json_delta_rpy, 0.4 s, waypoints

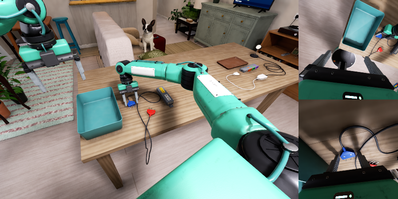R 653 -265 19, -38 8 -92, -23 -97 1, 58. L 578 -6 322, 0 0 -100, 0 -100 0, 110. Camera 125 -46 582, 60 -40 -69, -55 -84 0

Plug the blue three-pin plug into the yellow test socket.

{"right": {"position": {"x": 1.0, "y": 0.5, "z": 0.4}, "rotation": {"roll": 2.5, "pitch": 12.1, "yaw": 0.2}}, "left": {"position": {"x": 0.1, "y": -0.1, "z": -0.1}, "rotation": {"roll": -0.1, "pitch": 0.0, "yaw": 0.0}}}
